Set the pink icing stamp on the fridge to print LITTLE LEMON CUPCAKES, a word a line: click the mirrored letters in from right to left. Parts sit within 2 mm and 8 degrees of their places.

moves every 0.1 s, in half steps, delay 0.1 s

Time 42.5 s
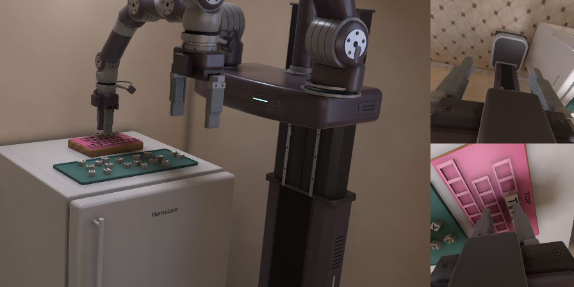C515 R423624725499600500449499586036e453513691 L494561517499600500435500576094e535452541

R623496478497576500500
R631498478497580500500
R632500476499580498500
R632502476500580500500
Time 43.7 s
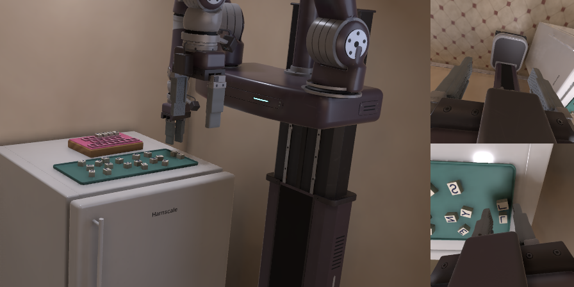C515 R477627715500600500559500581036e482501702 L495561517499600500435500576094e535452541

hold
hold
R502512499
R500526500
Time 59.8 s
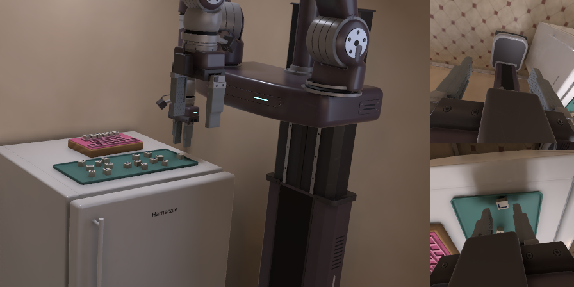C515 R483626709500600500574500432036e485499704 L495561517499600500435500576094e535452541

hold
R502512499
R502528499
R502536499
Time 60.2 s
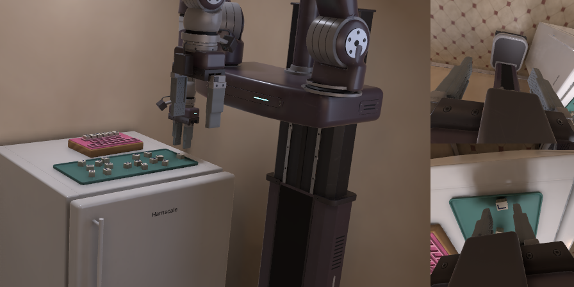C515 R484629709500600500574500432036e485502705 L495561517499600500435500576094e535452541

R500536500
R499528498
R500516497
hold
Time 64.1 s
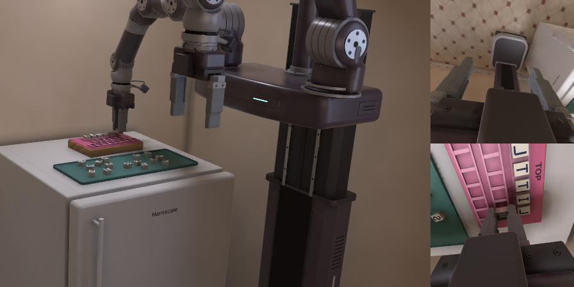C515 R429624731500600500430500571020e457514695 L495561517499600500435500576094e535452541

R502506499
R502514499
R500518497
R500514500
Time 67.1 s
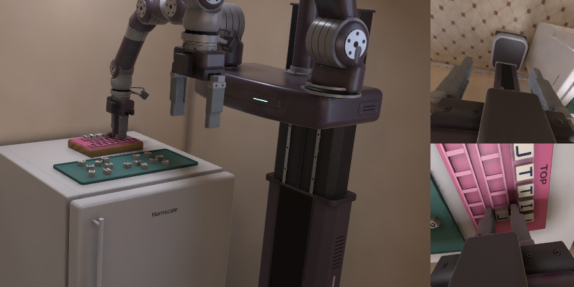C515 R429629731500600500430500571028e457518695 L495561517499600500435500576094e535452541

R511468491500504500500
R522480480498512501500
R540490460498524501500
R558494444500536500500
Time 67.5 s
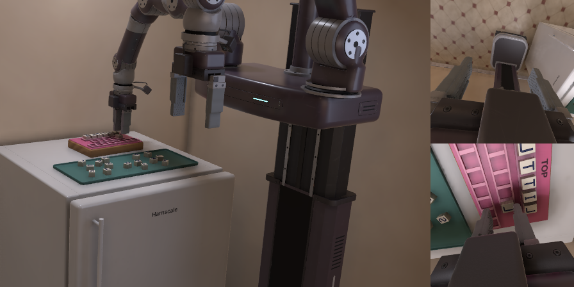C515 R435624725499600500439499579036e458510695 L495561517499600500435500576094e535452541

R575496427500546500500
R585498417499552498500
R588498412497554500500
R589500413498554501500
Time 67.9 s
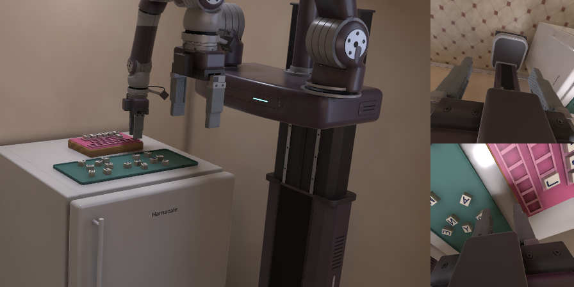C515 R450624711500600500467500594036e462500693 L495561517499600500435500576094e535452541

R589502413500554500500e519480505 Le500498500
R586506416499552498500e517492512
R577508426497546500500e517504515 Le495496497
R563510437497538500500
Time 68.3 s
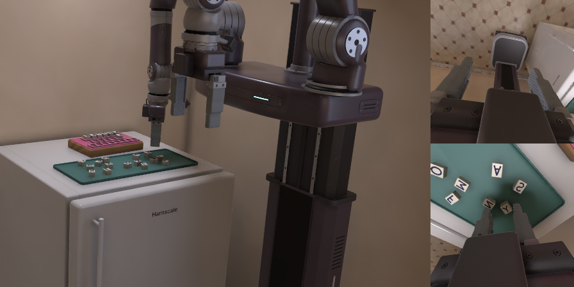C515 R467625694500600500504500600036e467497695 L495561517499600500435500576094e535452541

R542508456499526498500
R527506473500516500500
R514502486500508500500
R506500495
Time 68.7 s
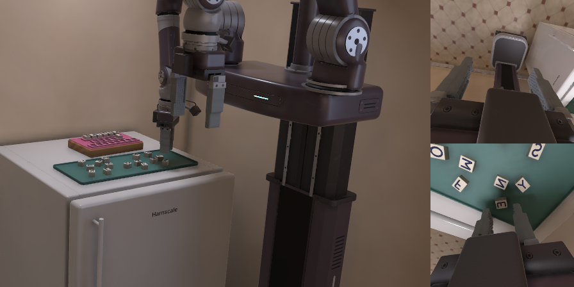C515 R473626687500600500518500598036e469500696 L495561517499600500435500576094e535452541

hold
hold
hold
R502512499 Le507508505
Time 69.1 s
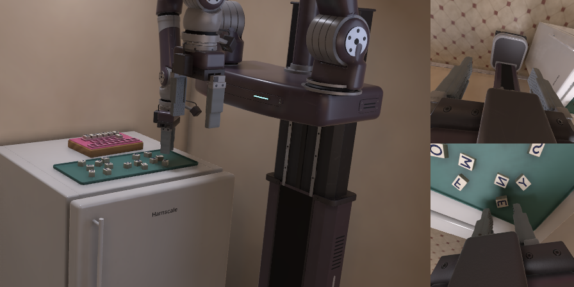C515 R473626687500600500518500598036e469500696 L495561517499600500435500576094e535452541

R502528499
R502536499
R500534500
R502528499
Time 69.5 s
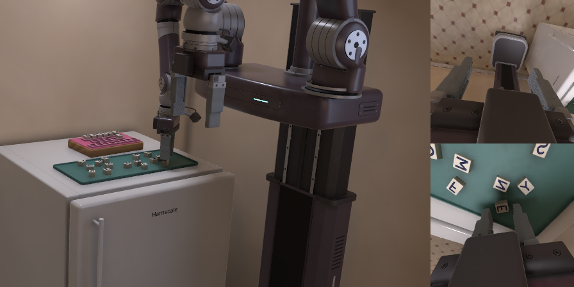C515 R473633688500600500518500598036e468507697 L495561517499600500435500576094e536453542

R503516498
hold
hold
R502498499
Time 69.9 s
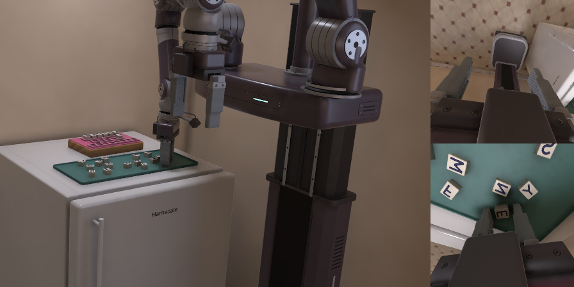C515 R473635687500600500518500598036e468509697 L495561517499600500435500576094e536453541

hold
R502500499500500500464
hold
R502498499
hold
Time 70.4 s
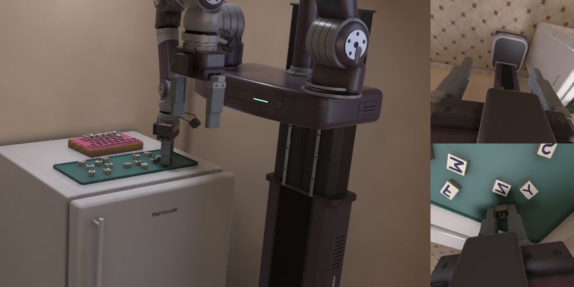C515 R474636687500600500518500598020e468509697 L495561517499600500435500576094e536453541

R502494499
R502478499
R500458500500502500500
R494450505500510500500
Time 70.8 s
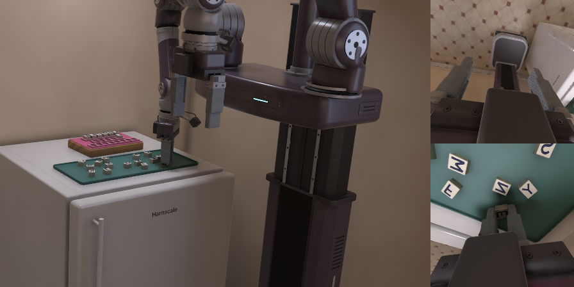C515 R473633687500600500518500598020e468505696 L495561517499600500435500576094e536453541

R484452512500522500500
R466464527500546500500
R448476541498568501500
R433486554498584501500
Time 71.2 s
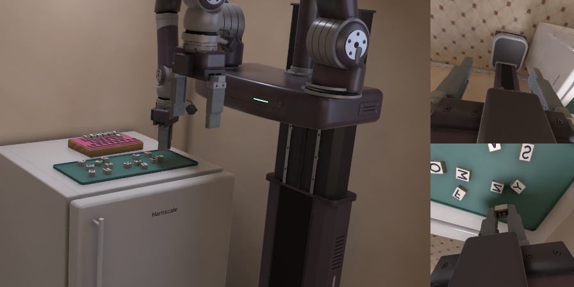C515 R468624692500600500541500591020e466496693 L495561517499600500435500576094e536453541

R425492560500596500500
R422496562501602502500
R423496561501602502500
R422496562501604502500
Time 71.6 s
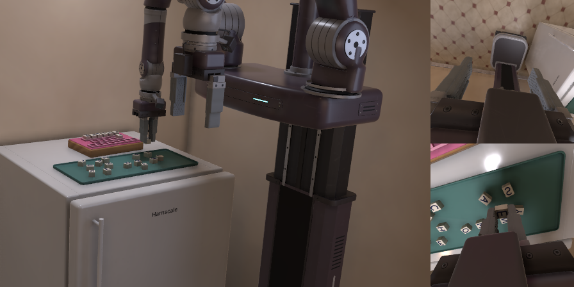C515 R453623704500600500589500545020e461498692 L495561517499600500435500576094e536453541

R419498562501604502500
R422500562501604502500
R423500561501602502500
R433502554501590502500
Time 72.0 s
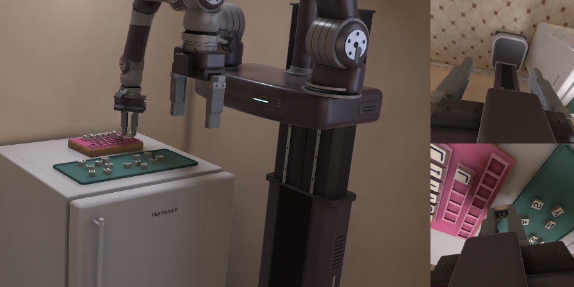C515 R436623717501600500596499473020e456505692 L495561517499600500435500576094e536453541

R445502544501572502500
R464502529502550503500
R478500517501532502500
R491500507501516502500
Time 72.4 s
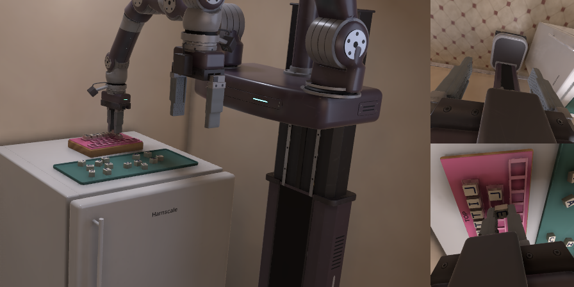C515 R425624726501600500572499431020e454513692 L495561517499600500435500576094e536453541

hold
hold
hold
R504506499
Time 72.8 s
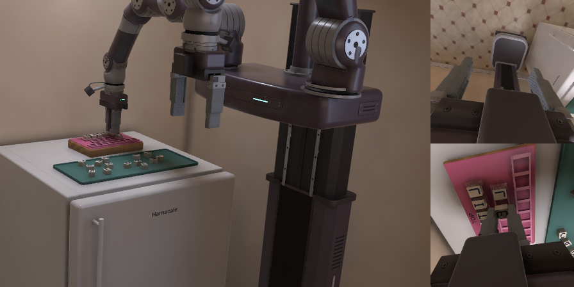C515 R424624726500600500570500429020e454513692 L495561517499600500435500576094e536453541

R504514499
R502518499498502501500
R502514499
R502510499501500502500
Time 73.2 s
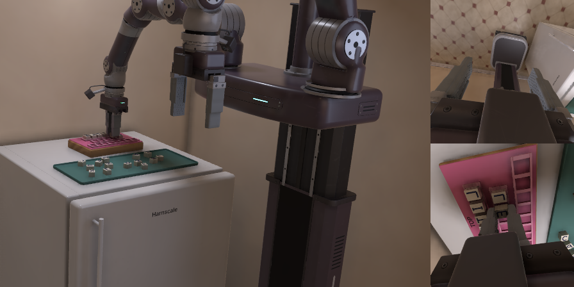C515 R424628726500600499570500428020e454516693 L495561517499600500435500576094e536453541

R502508499
R502506499
R502504499
hold
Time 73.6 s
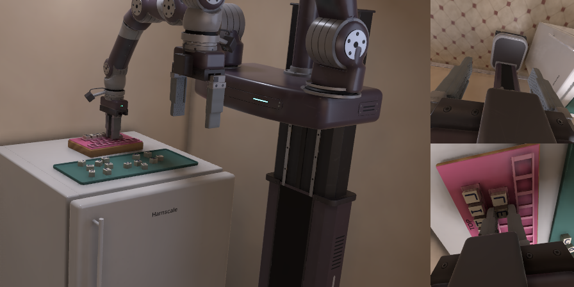C515 R424629726500600500570500429020e454518693 L495561517499600500435500576094e536453541

hold
R502506499
R502510499
R502514499
R502516499
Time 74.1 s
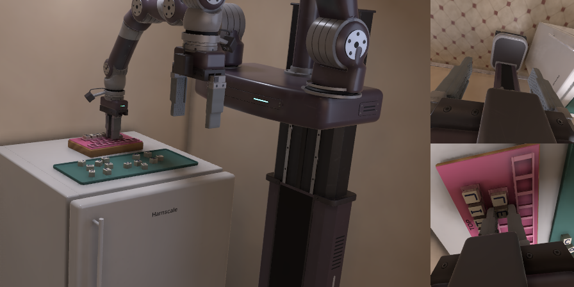C515 R424629726500600500570500429020e453519693 L495561517499600500435500576094e536453541

hold
hold
hold
R502512499
R502506499
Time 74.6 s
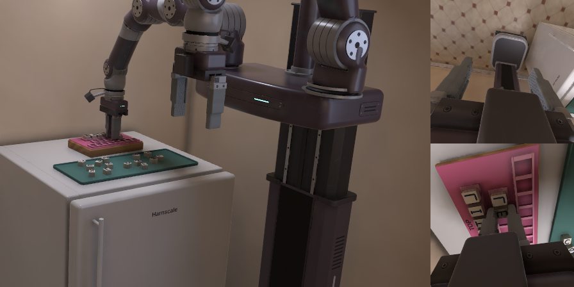C515 R424629726500600500570500429020e453519693 L495561517499600500435500576094e536453541

R502504499
R502502499500500500510
R502500499500500500508
hold
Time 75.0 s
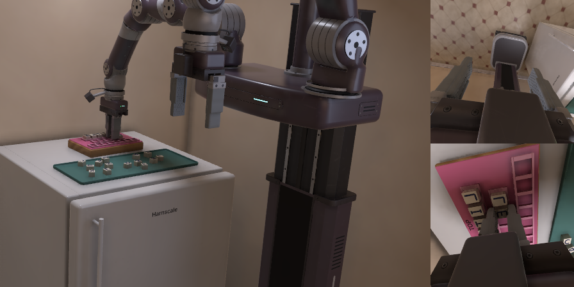C515 R424630726500600500570500429028e453519693 L494561517499600500435500576094e536453542

hold
R503494498
R503480498
R503466498500498500504
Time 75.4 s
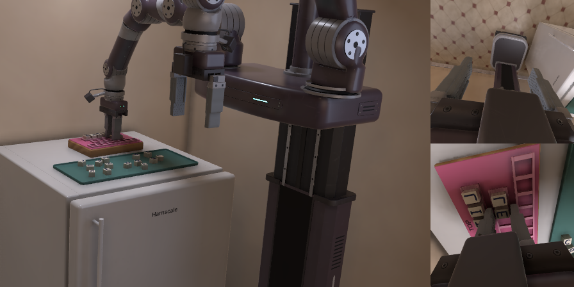C515 R425629726500600500570500429028e454517693 L495561517499600500435500576094e536453541

R507470492500492500500
R513482482500480500500
R524490460500460500500
R535492441500440500500
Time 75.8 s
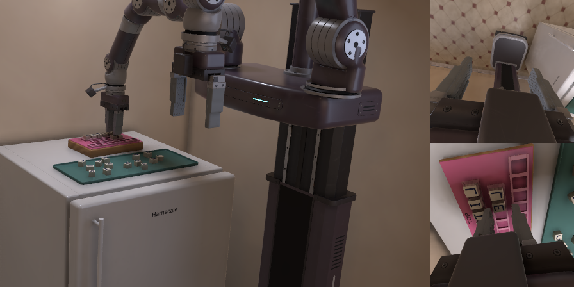C515 R426624724500600500577500436032e454510691 L495561517499600500435500576094e536453541

R547496424500426500500
R554498416499416498500
R555498412499410498500
R553498412499408498500
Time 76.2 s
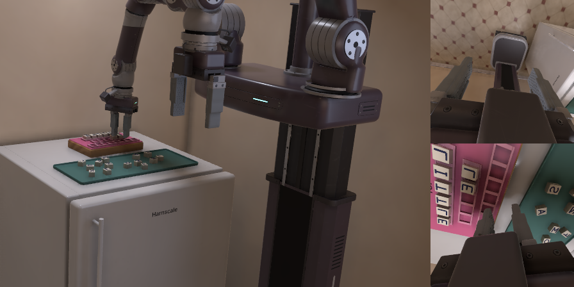C515 R436624708500600500599500486032e454501688 L495561517499600500435500576094e536453541

R554502414499410498500
R554506414499412498500
R547508424500422500500
R540510438500436500500e488504489 Le500502500
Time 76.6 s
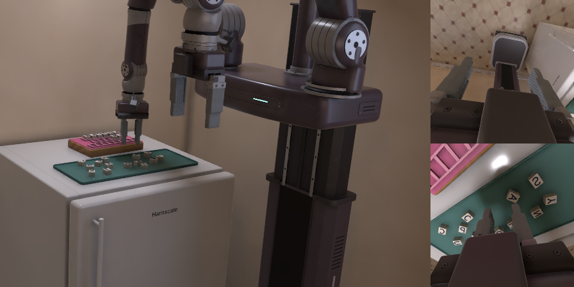C515 R446625690500600500588500548032e453498683 L495561517499600500435500576094e536453541

R529508456500456500500
R519506472499474498500
R508502488499488498500
hold
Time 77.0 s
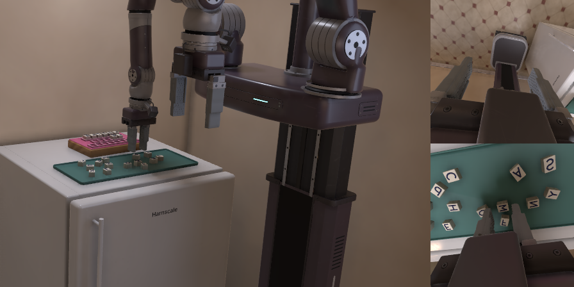C515 R451626682500600500570500571032e452499682 L495561517499600500435500576094e536453542

hold
hold
R503512500
R503528500
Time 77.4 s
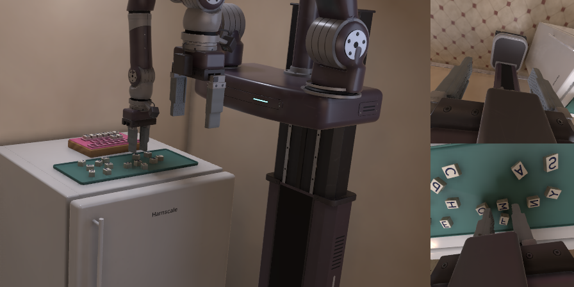C515 R452628682500600500570500571032e451500682 L495561517499600500435500576094e536453542

R502538499
R502536499501500502500
R502526499
R503514500
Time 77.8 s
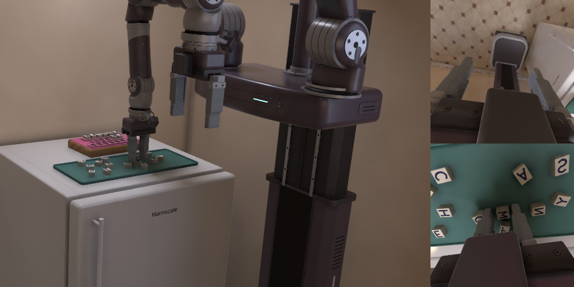C515 R452635682500600500570500571032e450507684 L494561517499600500435500576094e536453542

R503506500
hold
hold
hold
R502498499500500500468
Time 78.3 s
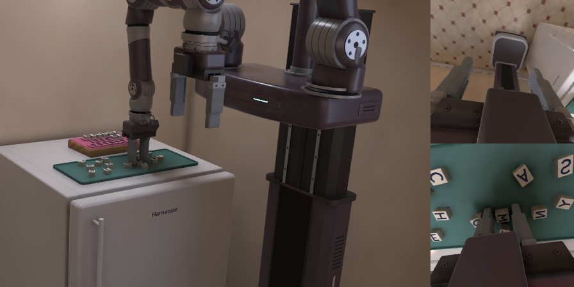C515 R452636682500600500570500571032e450508684 L495561517499600500435500576094e536453541

hold
R502498499
hold
R502486499
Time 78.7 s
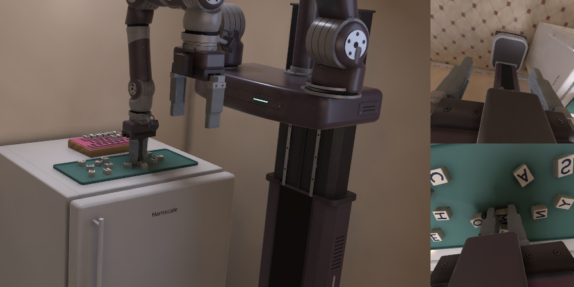C515 R452636682500600500570500571020e450508684 L495561517499600500435500576094e536453541

R502466499
R498452504500494500500
R493450511500486500500
R483456527500472500500
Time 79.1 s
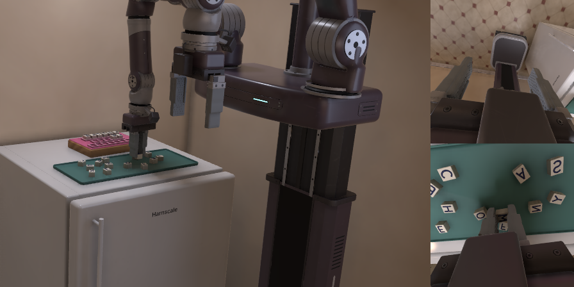C515 R451628683500600500567500575020e451500683 L495561517499600500435500576094e536453541

R468468543500452500500
R456480561500434500500
R447490571502422499500
R442494577500416500500
